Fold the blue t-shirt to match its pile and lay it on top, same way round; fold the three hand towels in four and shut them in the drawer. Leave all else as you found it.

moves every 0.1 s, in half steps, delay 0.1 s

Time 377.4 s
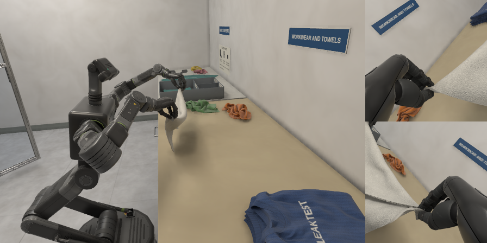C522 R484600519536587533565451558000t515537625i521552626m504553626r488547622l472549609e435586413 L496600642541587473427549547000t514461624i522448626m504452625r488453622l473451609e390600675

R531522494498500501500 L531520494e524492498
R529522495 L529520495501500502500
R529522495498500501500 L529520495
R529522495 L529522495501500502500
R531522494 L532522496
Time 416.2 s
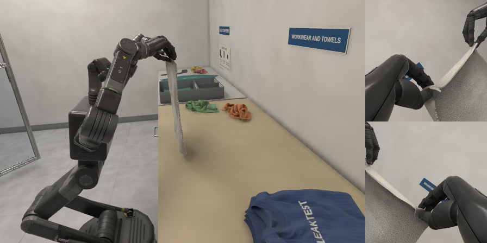C522 R486532517555567550550426545000t515538624i521553626m504552626r488547622l472549609e434566421 L479532571558567455447574542000t513461623i522446626m507445628r487452621l472451609e407563660

hold
hold
hold
hold
hold
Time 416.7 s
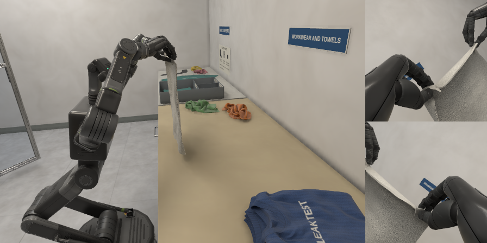C522 R486532517555567550550426545000t515538624i521553626m504552626r488547622l472549609e434566421 L479532571558567455447574542000t513461623i522446626m507445628r487452621l472451609e407563660

hold
hold
hold
hold
hold
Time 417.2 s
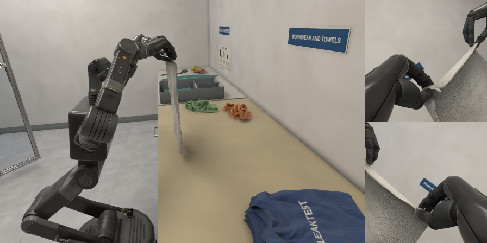C522 R486532517555567550550426545000t515538624i521553626m504552626r488547622l472549609e434566421 L479532571558567455447574542000t513461623i522446626m507445628r487452621l472451609e407563660

hold
hold
hold
hold
hold
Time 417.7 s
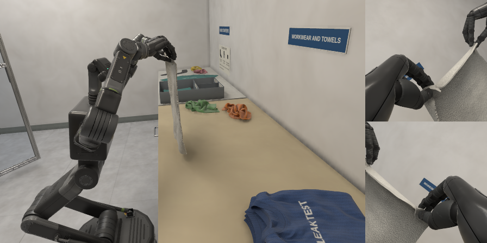C522 R486532517555567550550426545000t515538624i521553626m504552626r488547622l472549609e434566421 L479532571558567455447574542000t513461623i522446626m507445628r487452621l472451609e407563660

hold
hold
hold
B500500498
B502501489
B505502477
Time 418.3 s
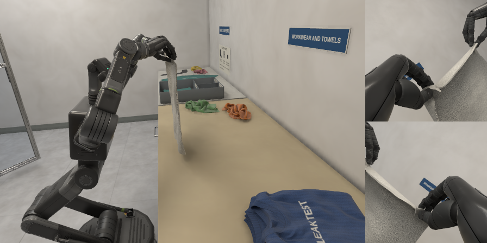C522 R486532516556567549550426544000t515538624i521553626m504552626r488547622l472549609e433566421 L480532570558567454448574542000t513461623i522446626m507445628r487452621l472451609e409563659

B507503464
B509504453
R499498498 B512505443
B514506434
B515506427
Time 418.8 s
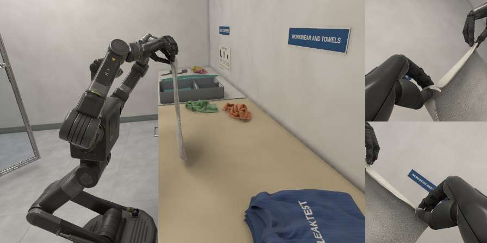C522 R486532499563567539557426535000t515538624i521553626m504552626r488547622l472549609e417566415 L489532554549567445456574550000t513461623i522446626m507445628r487452621l472451609e434563654

B515506421
B516506419
B517507417
B517507419
B516506422
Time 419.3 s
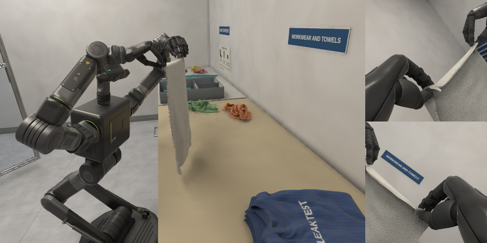C522 R479532473572567519565426517000t514538624i521552626m504552626r488547622l472549609e389566411 L497532524531567433472574561000t514461623i522446626m507445628r487452621l472451609e473563635

B514506428
B513506434
B511505443
B509504453
B507503464
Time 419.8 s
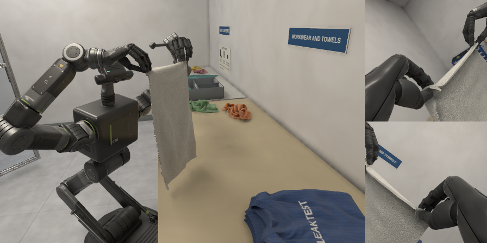C522 R468532454574567503567426502000t514538624i521552626m504552626r488547622l472549609e367566414 L498532500516567428486574566000t514461623i522446626m507445627r487452621l472451609e499563614

B505502477
B502501489
hold
hold
hold
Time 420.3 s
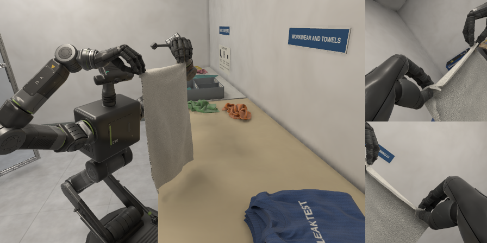C522 R465532451574567500567426500000t514538624i521552626m504552626r488547622l472549609e363566415 L497532495513567427489574566000t514461623i522446626m507446627r487452621l472451609e503563609

hold
hold
R498498501 L498498501
hold
hold
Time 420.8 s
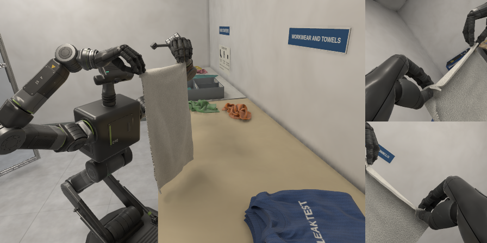C522 R466532451574567500567426500000t514538624i521552626m504552626r488547622l472549609e363566415 L497532495513567427489574566000t514461623i522446626m507446627r487452621l472451609e503563609

R499498510 L500498512
R501502522 L504500523
R503504535 L506500531
R504504537498502501500e519492501 L506500536502502499500
R504504537e523492501 L506500536
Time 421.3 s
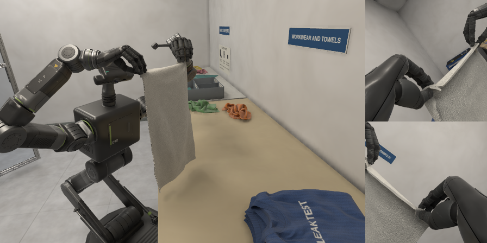C522 R466533456574567499567426500000t514538624i521552626m504552626r488547622l472549609e365564415 L498533500513567427489574567000t514461623i522446626m507446627r487452621l472451609e503565613

R503506535501502502500 L505502534
R502504533 L506502531501502502500
R502504533 L505502534
R503506535499500503500 L505500534
R503506535499502503500 L505502534502500499500
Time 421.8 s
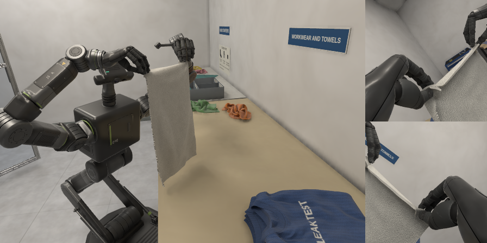C522 R468535465573568499568427499000t514538624i521552626m504552626r488547622l472549609e369561417 L500534509511568427490573567000t514461623i522446626m507446627r487452621l472451609e503570618

R503504535 L507502533
R502506533 L504502532503502501500
R502506533e525490504 L504500532
R502504533501502502500e530490504 L506500531
R502504533 L507500533502502499500
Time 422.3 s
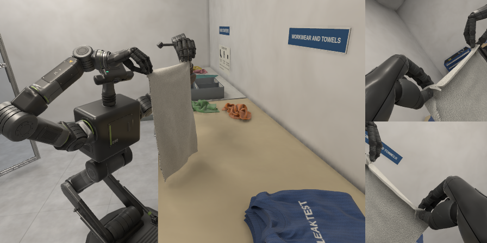C522 R469536473572569498569427498000t514538624i521552626m504552626r488547622l472549609e374557419 L502534517511569428490573568000t514461623i522446626m507446627r487452621l472451609e502574622

R503506535 L507502533
R502504533 L505500534
R502506533499502503500 L504502532
R501504531 L504502532
R504504532 L504502532503502501500
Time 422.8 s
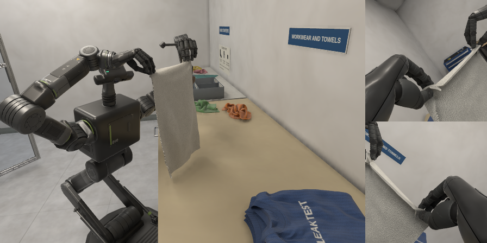C522 R470538482571570497570429497000t514538624i521552626m504552626r488547622l472549609e379553422 L503536525510569429491572569000t514461623i522446626m507446627r487452621l472451609e501579626

R503506530e531490510 L506500531
R501506531e535492510 L505500529
R502506533501502502500 L505500529502500499500
R502506533 L506502531502502499500
R502502524 L502500524
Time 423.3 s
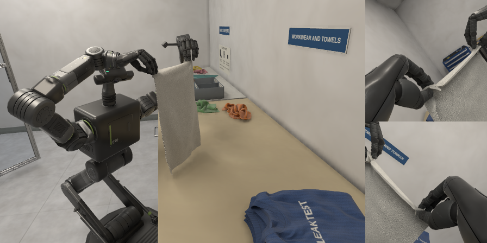C522 R472540490571571496570429496000t514538624i521552626m504552626r488547622l472549609e386549426 L505536533509570429491571570000t514461623i522446626m507446627r487452621l472451609e499582630

R499502510
hold
hold
hold
hold
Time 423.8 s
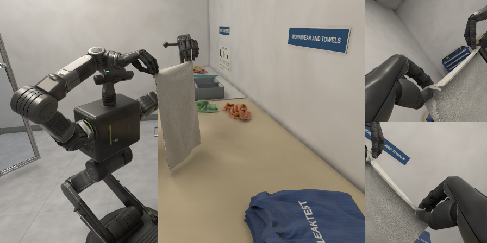C522 R472540492571571497570429496000t514538624i521552626m504552626r488547622l472549609e386549426 L505537534509570429492571570000t514461623i522446626m507446627r487452621l472451609e499583630

hold
L498498501
R498498496
hold
hold
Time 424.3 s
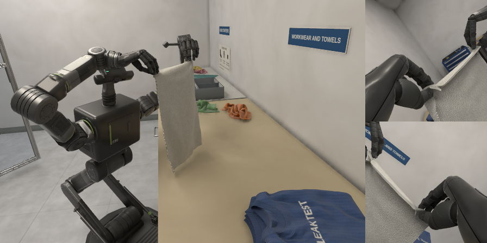C522 R472540492571571497570429496000t514538624i521552626m504552626r488547622l472549609e386549426 L505537535509570429491571570000t514461623i522446626m507446627r487452621l472451609e499583630

hold
hold
hold
hold
hold
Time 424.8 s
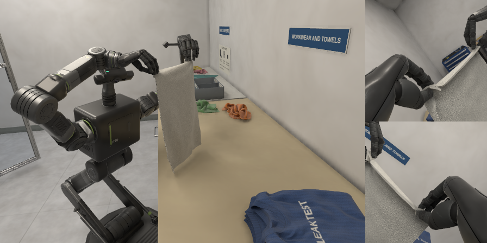C522 R472540492571571496570429496000t514538624i521552626m504552626r488547622l472549609e386549426 L505537535509570429491571570000t514461623i522446626m507446627r487452621l472451609e499583630

hold
hold
hold
hold
hold
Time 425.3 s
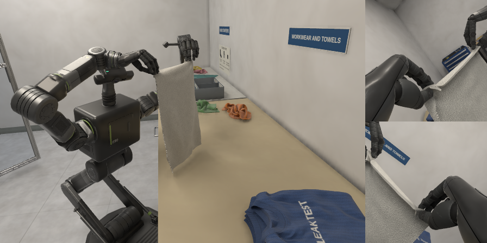C522 R472540492571571496570429496000t514538624i521552626m504552626r488547622l472549609e386549426 L505537535509570429491571570000t514461623i522446626m507446627r487452621l472451609e499583630

R509508488 L510506490
R521518480 L522516479
R530526472 L532524471e500502500
R529524470 L532524471e502504499
R528522471 L529520475
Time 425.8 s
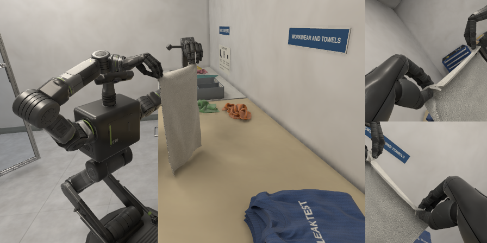C522 R478545487571571497571429496000t514538624i521552626m504552626r488547622l472549609e389553424 L511541530508570429491571570000t514461623i522446626m507446627r487452621l472451609e499584630

R527520474 L528522476
R529522475e508516489 L528522476
R527524474 L528522476
R527522474 L529520475
R527522474 L529522475
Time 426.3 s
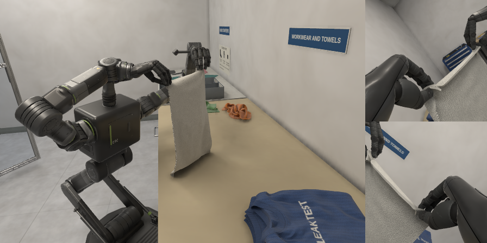C522 R486551481571571497571429496000t514538624i521552626m504552626r488547622l472549609e391557420 L519547524508570430492571570000t514461623i522446626m507446627r487452621l472451609e502585628

R530524472 L530524472502498499500
R532528471500502500500 L530528472
R533530468499504503500 L532530471503496501500
R532530471e512516493 L534530470
R532530471e510516492 L534528470500496500500
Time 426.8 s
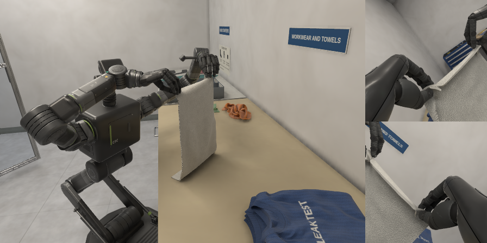C522 R495559474569572495572430495000t514538624i521552626m504552626r488547622l472549609e395563418 L528555517509572431490570571000t514461623i522446626m507446627r487452621l472451609e505586625

R532528471500502500500 L533528473500496500500
R533528468 L532528471502496499500
R534530470501504502500 L534530470
R534530470 L534530470502496499500
R534530470500504500500 L533528473e509498484
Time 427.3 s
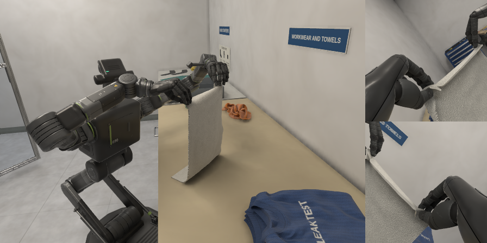C522 R504566467569573494572431494000t514538624i521552626m504552626r488547622l472549609e398567416 L537562510511572431488569571000t514461623i522446626m507446627r487452621l472451609e507586621

R532530471500502500500e514518497 L533528473502496499500
R532528471501502502500 L533526473
R532526471 L534528470502496499500
R534530470500504500500 L534530470503496501500
R534530470498504501500 L534530470
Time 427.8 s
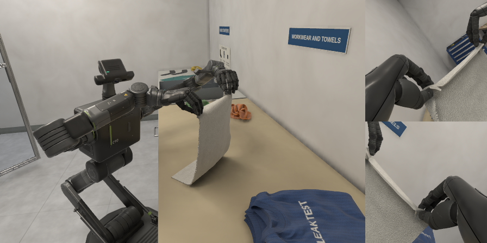C522 R514575459568573493573432492000t514538624i521552626m504552626r488547622l472549609e403573415 L547571502513573433485568572000t514461623i522446626m507446627r487452621l472451609e511587615

R534530470 L534528470502496499500
R532528471501502502500 L533528473
R532528471 L533528473502496499500
R533528468500504500500e519512501 L532528471
R535530467500504500500 L534528470502496499500
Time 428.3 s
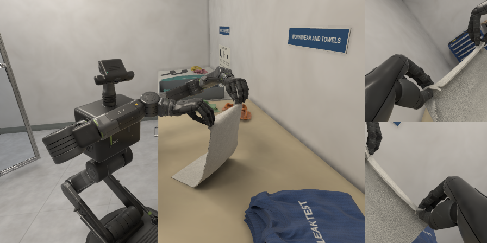C522 R523584452566574492574433490000t514538624i521552626m504552626r488547622l472549609e408578415 L557579495514574435484567572000t514461623i522446626m507446627r487452621l472451609e515588608

R534528470 L534528470
R532530471501502502500 L535530472502496499500
R533528468499504503500 L534530470500496500500e510504469
R533528468 L533528473502496499500e512502464
R532528471500502500500 L533526473502496499500
